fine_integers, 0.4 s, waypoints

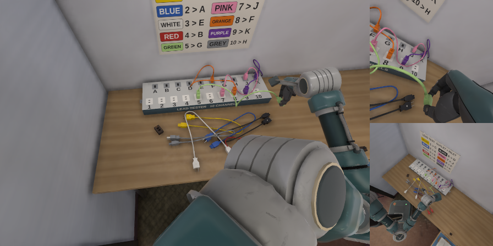R 143 -630 174, -6 -6 -100, 53 -85 2, 7, tips 14 31 124, 16 60 125, 7 45 63, -10 43 56, -22 42 51. Base. Head -45 57. Camera 98 -54 693, 38 -38 -84, -71 -71 0
14289,-63048,17356,29833,8491,-1099,662,1395,3092,12425,1588,6020,12541,684,4488,6276,-1004,4329,5575,-2174,4169,5050,0,0,0,-7826,10006

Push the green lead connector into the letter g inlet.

15542,-62369,22498,30573,8759,5368,0,1674,5096,11723,1948,4012,11696,681,4492,6270,-997,4290,5572,-2133,4170,5045,10,-8,1,-7823,10006
